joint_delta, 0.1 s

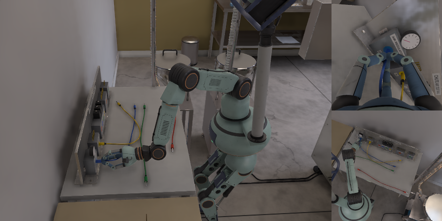R joints -33 55 100 37 -64 45, 624 277 907, 98 0 -22, 11 -86 49, 0, tips 0 -7 145, 4 2 145, -12 6 146. Torso joints 282. Base. Camera 437 1266 1856, -7 -82 -57, -100 7 2

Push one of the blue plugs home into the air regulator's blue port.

R511511463495523489540t500528479i466481466m537479467 B500500500
